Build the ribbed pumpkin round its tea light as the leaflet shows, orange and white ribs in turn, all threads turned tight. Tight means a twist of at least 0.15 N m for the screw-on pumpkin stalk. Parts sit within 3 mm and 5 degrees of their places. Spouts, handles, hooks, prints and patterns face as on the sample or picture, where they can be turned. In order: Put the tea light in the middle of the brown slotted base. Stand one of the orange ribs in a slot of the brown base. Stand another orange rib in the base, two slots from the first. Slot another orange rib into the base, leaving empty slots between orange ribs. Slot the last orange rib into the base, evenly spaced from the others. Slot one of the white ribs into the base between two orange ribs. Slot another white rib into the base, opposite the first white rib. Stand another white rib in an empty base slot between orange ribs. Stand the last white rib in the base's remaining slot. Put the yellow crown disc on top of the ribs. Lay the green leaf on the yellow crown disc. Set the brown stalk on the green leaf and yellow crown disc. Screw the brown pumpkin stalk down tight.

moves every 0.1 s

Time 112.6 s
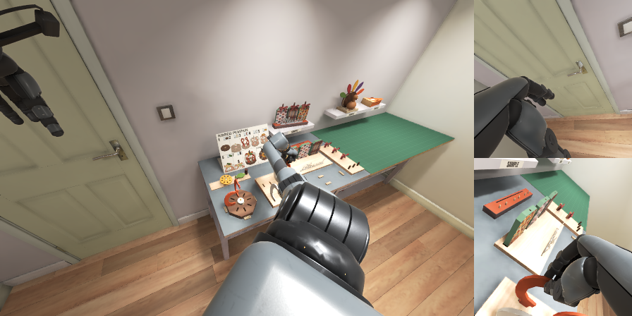C540 R573663434500600501591500542000t516539623i524556624m506555624r487540561e546606333 L402541327500600500582500442096t517513622i529394623m506393625r482393621e406518227

R501456499500485500500e526504485
R501449499500476500500r500501497e532501482
R500448499500470500500e533498482
R498451498500467500500
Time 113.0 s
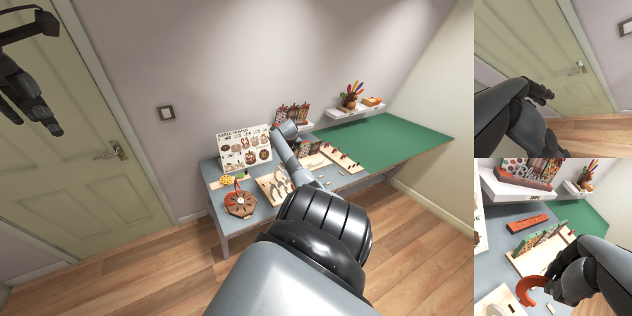C540 R573645434500600501574499568000t516539623i524556624m506555624r487541558e559607327 L402541327500600501582500442096t517513622i529394623m506393625r482393621e406518228

R493459493500466500500r500501499
R485472486500466500500
R479485479501466500500
R474493474501466500500
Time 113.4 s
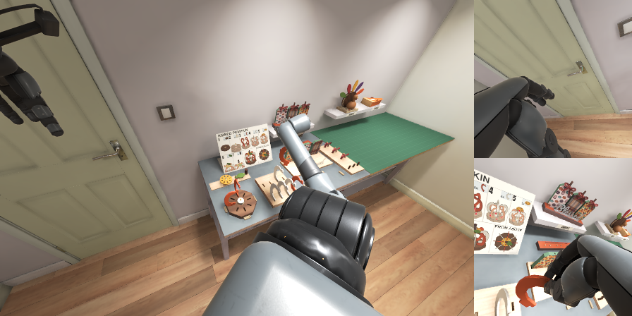C540 R566631427500600502525498597000t516539623i524556624m506555624r487542557e569607317 L402541327500600500582500442096t517513622i529394623m506393625r482393621e406518227

R472497472500467500500
R471499471500466501500
R471499471500466501500
R470499471500466501500
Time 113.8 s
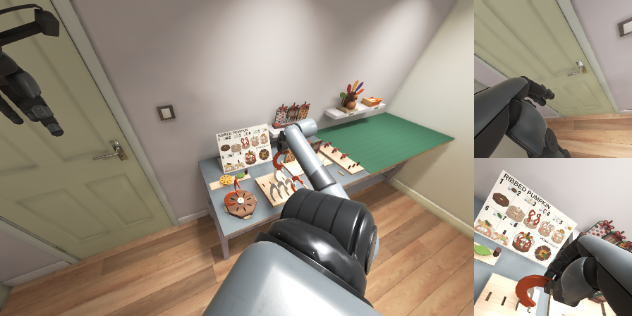C540 R554630414500600503475497597000t516539623i524556624m506555624r487542557e576608307 L402541327500600501582500442096t517513622i529394623m506393625r482393621e406518228

R470500472499466501500
R470501471499466500500
R471505471499466500500
R471511472499467501500
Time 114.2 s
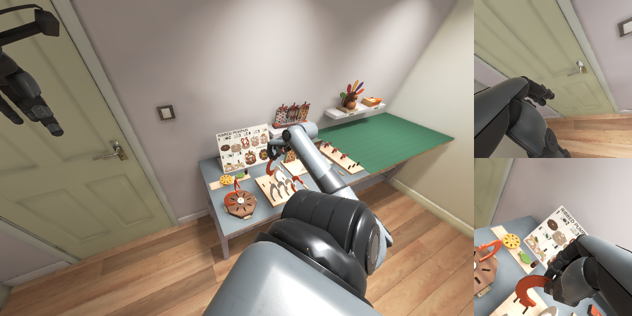C540 R541631402499600503432497573000t516539623i524556624m506555624r487542557e581606302 L402541327500600501582500442096t517513622i529394623m506393625r482393621e406518228

R471517472499467502500
R470522471499466501500
R470524471499465501500
R470525472499466501500
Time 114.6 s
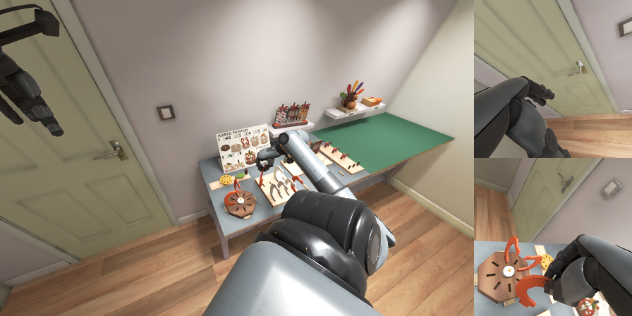C540 R529640389497600502405496530000t516539623i524556624m506555624r487542557e582605301 L402541327500600501582501442096t517513622i529394623m506393625r482393621e406518228

R470524473499467501500
R470524472499466500500
R471524472499466500500
R473524473499468501500
